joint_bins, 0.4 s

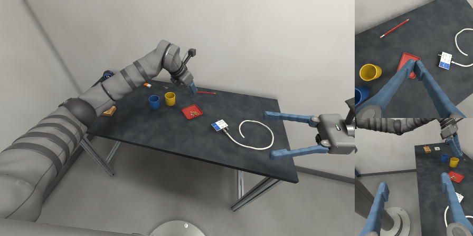R joints 5 36 24 123 -108 118 -88, 380 -241 263, 14 93 -34, 99 -13 6, 124. L joints 67 19 -60 83 -145 90 -20, 674 -13 176, 37 -41 -84, -74 -67 0, 0. Camera 98 7 624, 66 6 -75, 9 -100 0

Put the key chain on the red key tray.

128 128 128 128 128 128 128 255 132 129 128 130 130 132 128 58
